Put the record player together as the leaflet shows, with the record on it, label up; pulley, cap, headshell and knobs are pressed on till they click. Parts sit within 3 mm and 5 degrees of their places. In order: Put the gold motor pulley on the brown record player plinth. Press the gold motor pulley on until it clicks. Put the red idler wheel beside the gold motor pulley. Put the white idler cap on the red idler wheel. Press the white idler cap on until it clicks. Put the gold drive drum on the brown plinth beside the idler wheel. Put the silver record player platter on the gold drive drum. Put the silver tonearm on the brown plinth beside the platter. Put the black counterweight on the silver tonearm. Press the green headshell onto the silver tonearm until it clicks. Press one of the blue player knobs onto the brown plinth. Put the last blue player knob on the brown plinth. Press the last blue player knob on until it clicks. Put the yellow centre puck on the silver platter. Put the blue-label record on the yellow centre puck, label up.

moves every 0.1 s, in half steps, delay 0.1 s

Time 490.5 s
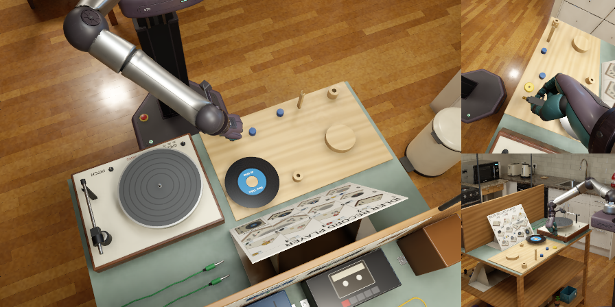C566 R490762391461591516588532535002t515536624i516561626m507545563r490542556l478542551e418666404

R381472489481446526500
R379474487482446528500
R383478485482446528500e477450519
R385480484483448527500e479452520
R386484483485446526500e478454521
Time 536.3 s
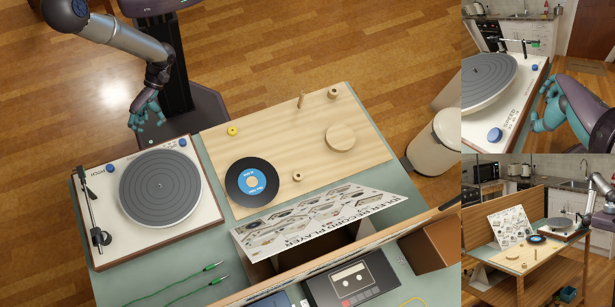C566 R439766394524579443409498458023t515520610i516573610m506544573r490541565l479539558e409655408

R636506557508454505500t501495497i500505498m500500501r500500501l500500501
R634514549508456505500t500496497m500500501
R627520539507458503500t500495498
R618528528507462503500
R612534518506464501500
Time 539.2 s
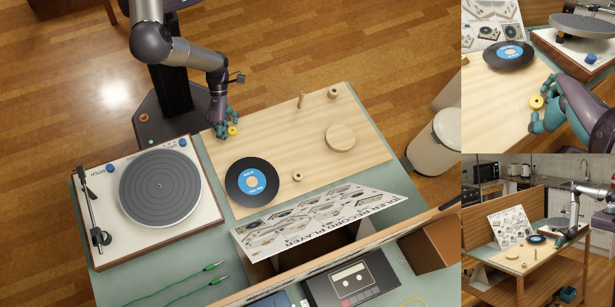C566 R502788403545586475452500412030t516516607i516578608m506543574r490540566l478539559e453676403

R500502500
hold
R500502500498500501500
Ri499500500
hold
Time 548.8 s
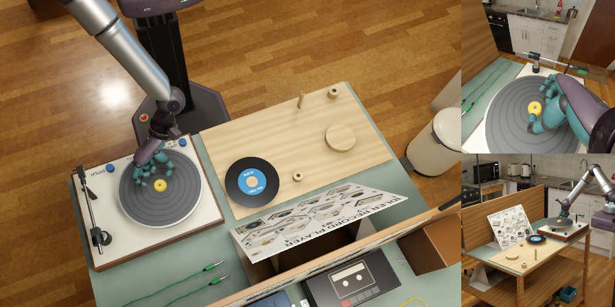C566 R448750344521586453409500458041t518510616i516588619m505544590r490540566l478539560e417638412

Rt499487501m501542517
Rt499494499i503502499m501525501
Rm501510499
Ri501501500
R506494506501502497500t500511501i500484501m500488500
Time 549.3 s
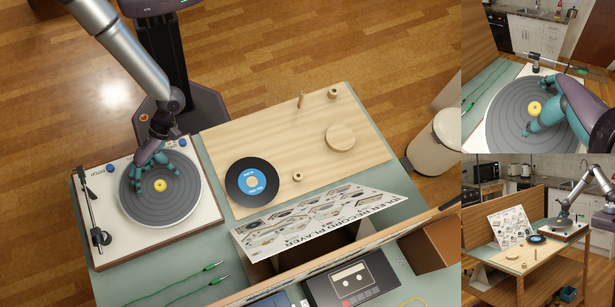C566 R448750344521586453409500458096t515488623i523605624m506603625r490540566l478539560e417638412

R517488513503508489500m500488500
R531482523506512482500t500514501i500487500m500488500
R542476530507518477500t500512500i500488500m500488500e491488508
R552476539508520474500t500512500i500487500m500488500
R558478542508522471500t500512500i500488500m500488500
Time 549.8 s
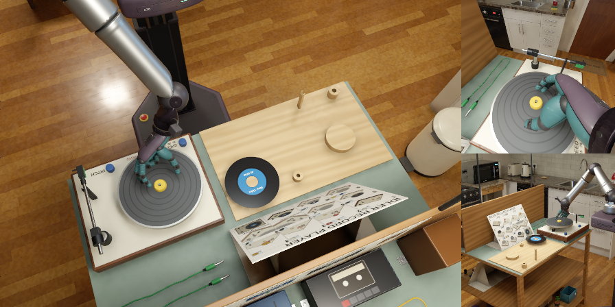C566 R452748346526585454407509464069t515504625i523586625m506589625r490540566l478539560e416636413

R559482543509522469500t500511500i500489500m500488500
R556488541509522469500t500510500i500495500m500489500
R552492539509520469500t500509500i500495500m500495500
R552494539509520469500t500503500m500496500
R553498540509522469500t500504500m500498500
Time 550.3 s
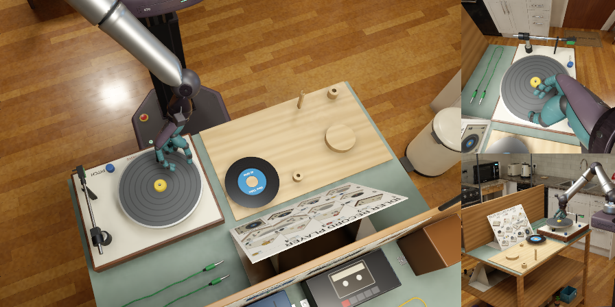C566 R465744355536581454407531481035t515521625i523571625m506571625r490540566l478539560e415635414

R553502540510522470500t500504499i500498500m500496499
R555508539510522470500t500501500i501500500m500499500
R552514539507520470500t500501500i500501500e492528491
R549522538507522470500t500499500i500501500m500501500
R544528534509522469500m500501500
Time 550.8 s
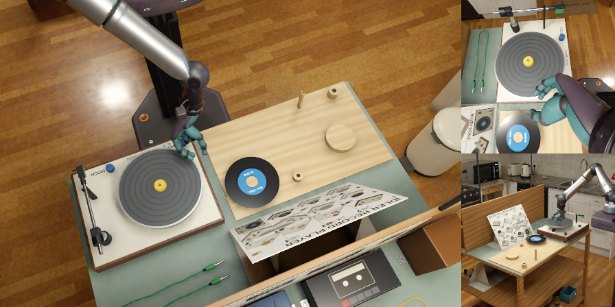C566 R477745363546574452415552498029t515524624i524569625m506568625r490540566l478539560e414637413

R539534530509522469500
R536540527509522469500
R533546527510520470500
R530552526510520470500
R528558523509522469500
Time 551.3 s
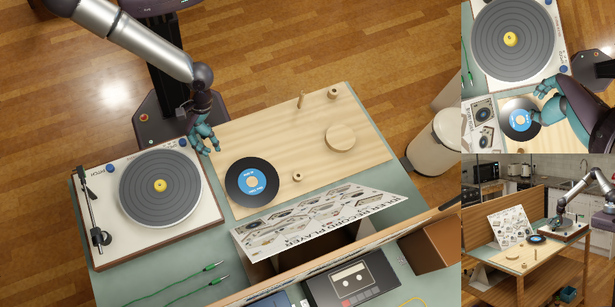C566 R486753369554566448430569515030t515524624i524569625m506569625r490540566l478539560e412647410

R525562522507522470500
R524564520507522470500e480580491
R525564522508520471500
R523560521508520471500
R519552519508518474500
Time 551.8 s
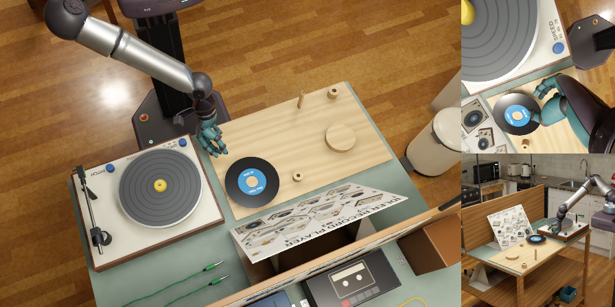C566 R493766373559557443450581530030t515524624i524569625m506569625r490540566l478539560e409662408

R513538513505512481500
hold
hold
hold
R499500503
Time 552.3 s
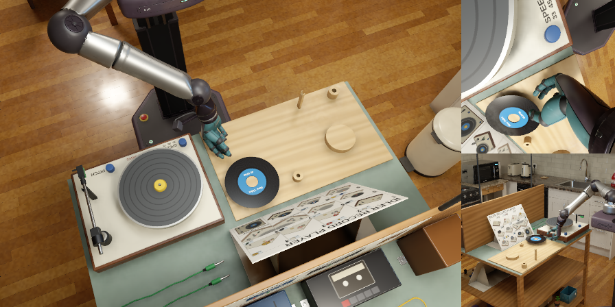C566 R496773375561551439464586536030t515524624i524569625m506569625r490540566l478539560e406672408

hold
R501502502
R510518494500502500500
R521534485
R531538474
R535530469
R537516465
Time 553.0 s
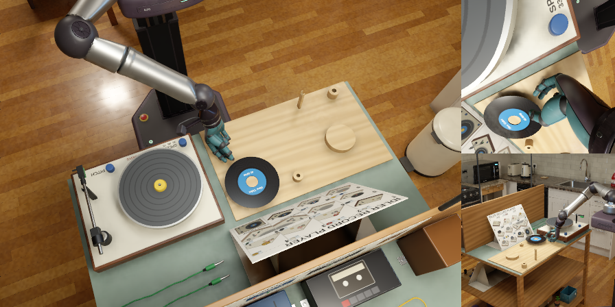C566 R498778373560551439464586537030t515524624i524569625m506569625r490540566l478539560e410676407

R536506466
R528502476
hold
hold
Rm500503501
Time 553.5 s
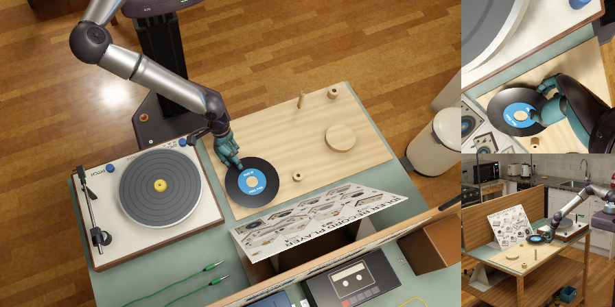C566 R505780366560552439464586537029t515524624i524569625m506567625r490540566l478539560e417677404

Rm500504501
R500500500
R498500501495500496500t500504500i500495500m500497501
R495500503488500488500
R494500506482500483500t500504500i500495500m500496500
R491498508479500478500t500504500i500495500m500494500
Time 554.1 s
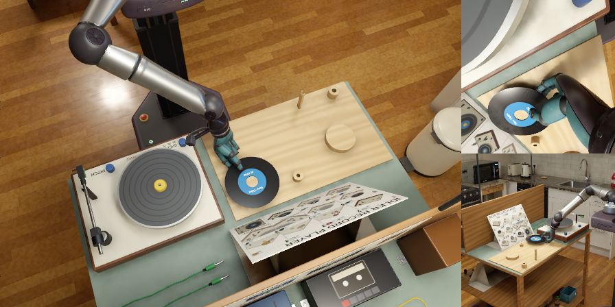C566 R505780366562548438466588534023t515527624i524565625m506565626r490540566l478539560e416678405

R492496510477500479500t500504500i500495500m500495500
R494496509476500477500t500504500i500495500m500495500
R494496509476500477500t500504500i500495500m500494500
R494498509478500476500t500504500i500495500m500494500
R494496509481500481500t500504500i500494500m500494500
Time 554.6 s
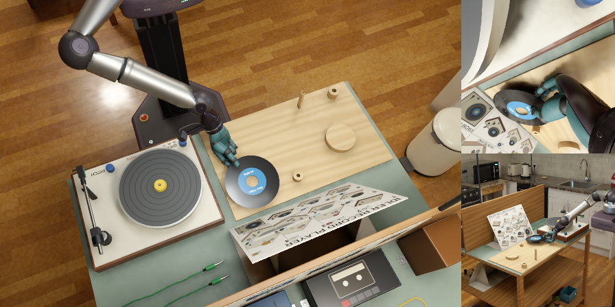C566 R504779368568527432481596519009t516533624i524557626m506557626r490540566l478539560e403691411

Rt499504500i500494500m500495499
Rt499504500
Rt500504500
Rt501503499i499497499m500498499
Rt501509496i498494497m499495497r500501498l501501498
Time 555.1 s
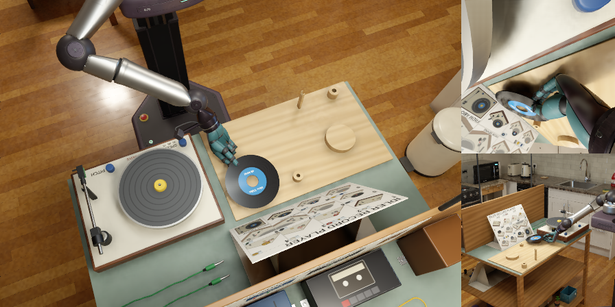C566 R503778368569518430488598513000t515537625i524552626m506552626r490540566l478539560e397701417

Rt502515494i498491496m499492496r500500497
Rt502516494m499492496r500500497l501501497
R498496501499500498500r500500497
R495478503493500493500r500500497l500500498e481506514
R490456506487500487500r500500497l500500498e466508525
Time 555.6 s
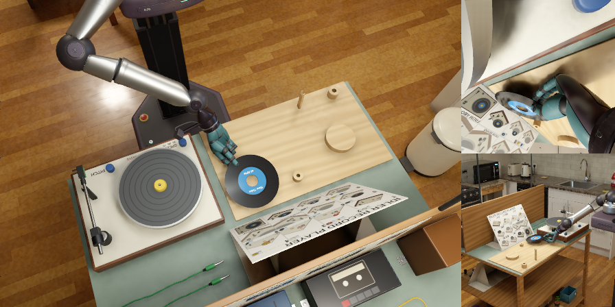C566 R503778368569517430488599512000t515538624i524550625m506551625r490540562l479540556e397701418

R479434508483504484500r500500497l500500498e453500531
R472420508485508488500e449492531
R457408503490514492500r500501497l500501498e447474528
R444400501494518494500
R429400499495522496500
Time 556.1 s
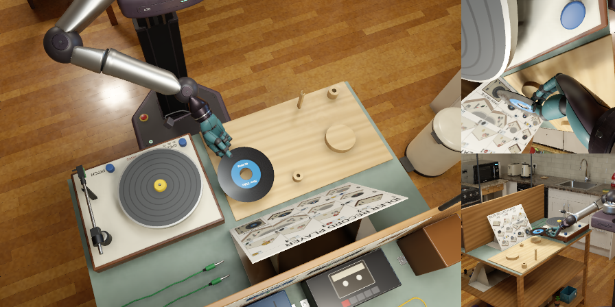C566 R497762369566505425497600504000t515538624i524550625m506550625r490541558l478541553e388700423

R416408498496524498500r500501499l500501498
R402426497496526498500
R391448494498526497500
R382470495498526497500r499501499
R376486494496524498500
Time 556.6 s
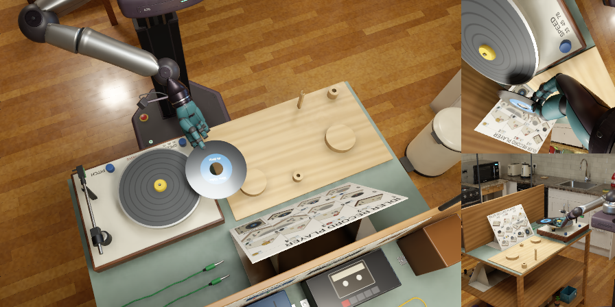C566 R477746367552502415499600502000t515538624i524550625m506550625r490542556l478542551e374690432

R377494496497522499500
R379498494497522499500
R386498495499522498500
R394502492499520498500
R421510483499514498500
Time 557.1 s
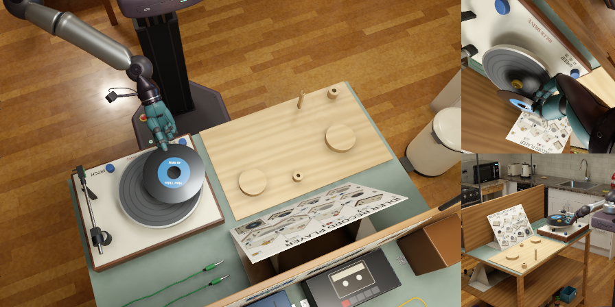C566 R450745366537501407501600501000t515538624i524550625m506550625r490543556l478542551e362686450

R454516474497510499500
R481514477
R494508487
hold
hold
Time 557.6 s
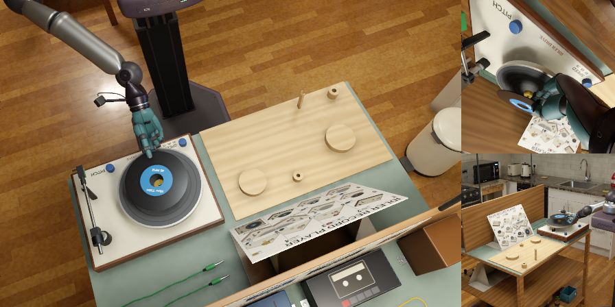C566 R442748361532500405501600500000t515538624i524550625m506550625r490543556l478542551e359687455

hold
R501504502511500503500
R503508501520500506500
R504510500528500511500
R504510500528500511500
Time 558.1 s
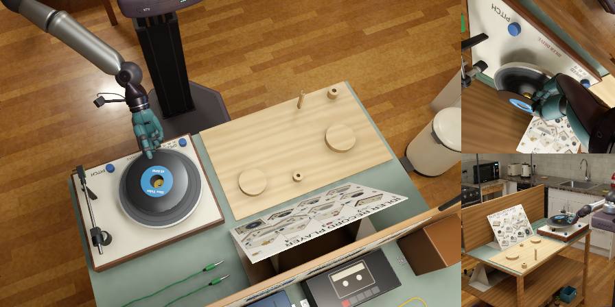C566 R442749361532507405499600507000t515538624i524550625m506550625r490543556l478542551e360683452

R503506501520500506500
R501502502511500503500
hold
hold
hold
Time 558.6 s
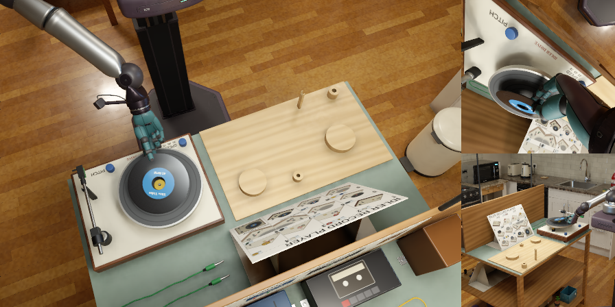C566 R442751361531519407495598518000t515538624i524550625m506550625r490543556l478542551e364671443

R502502503515500505500t501515494i497493497m500494497r500501500
R502506503530500510500t501512496i498495498m500496498
R501506502539500514500t501510497
R502506499542500514500t501508498i499496499m500497499
R502504499543500516500t500507498
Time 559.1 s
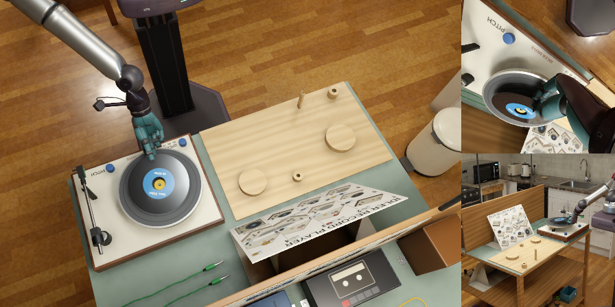C566 R442753362530536411490593534000t515538624i524551625m506551625r490543556l478542551e371658436

R501502497543500516500t500506498e585420450
R502502499542500514500i499496498l501500501
R502504499541500513500t500505498r500499501
R504504502530500507500m499497498l501499501
R504502502517500504500r500499501l500499501
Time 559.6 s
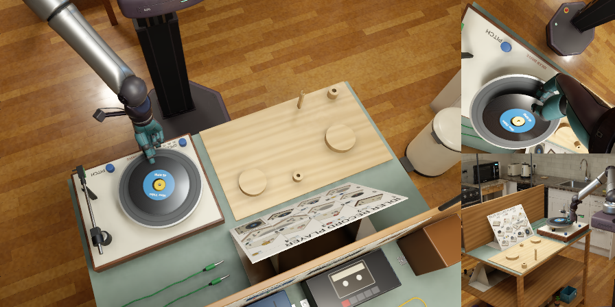C566 R442755361525563426481578560000t515538624i524552626m507552626r490543557l478542551e386643426

Rr500500501
Rt501505499l500500501
Rm500496498r500500501
hold
Rt500503499i499498499m500498499
Rt499500500i500499500m499500500r500500499
R499496503t500498500i500502500m500502500
Rt500496500i500504500m500504500
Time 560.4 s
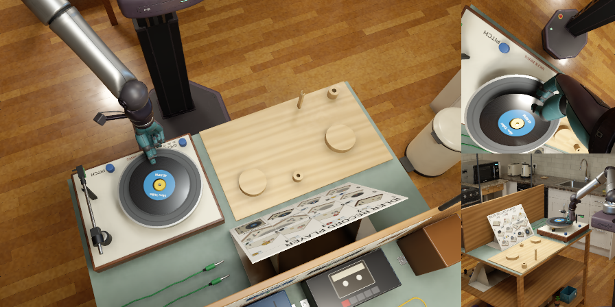C566 R442755362524566429480575563001t515537624i525553626m506553626r490542558l478541553e387644425

R500492504t500489500i501515501m500514500r500500502l500499501
R500492507t500476500i500527500m500526499r500499504
R498492513t500475501i500526499m500533498l501498503
R495494519t500485500i499516498m500529497r500500503l501498503
R490488530i499513499m500527497r500500503l501498503
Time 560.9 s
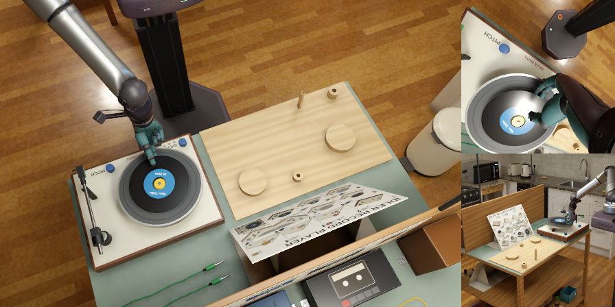C566 R442754362524566429480575563044t515515625i524575626m506572624r490541561l478540554e387642426

R486474542i499509499m500522498l500500502
R482450551i499507500m500518499r500500502
R481426556i500501500m500509500r500500502l500500501
R482412558i500497501m500493503l501500502
R482410555i500495501m500486504r500499501
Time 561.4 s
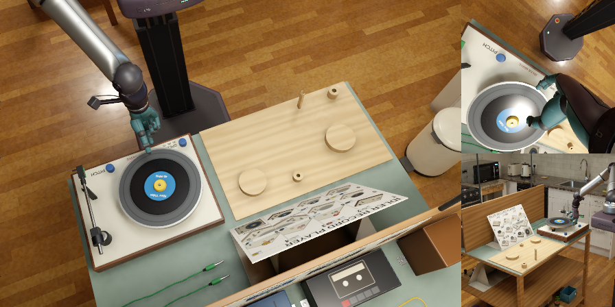C566 R439746370524567430480574564070t515510624i523589625m506601621r490541565l478538558e384634433

R486430546m501486503r500499501l500501501
R492458526
R498482513
hold
hold
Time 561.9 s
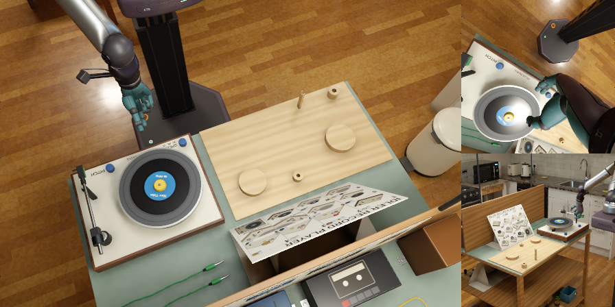C566 R437733378524567429480575564060t515510624i523584626m507585625r490540566l478539559e382624444

hold
hold
hold
hold
hold
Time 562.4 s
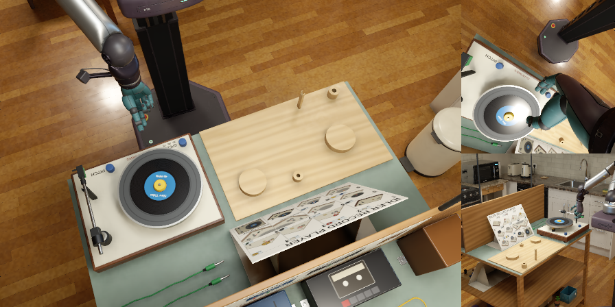C566 R437733378524567429480575564060t515510624i523584626m507585625r490540566l478539559e382624444

hold
hold
hold
hold
hold
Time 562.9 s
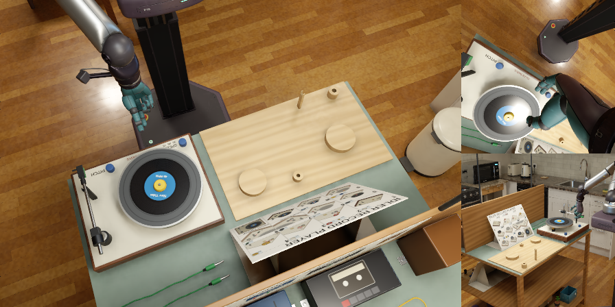C566 R437733378524567429480575564060t515510624i523584626m507585625r490540566l478539559e382624444

done
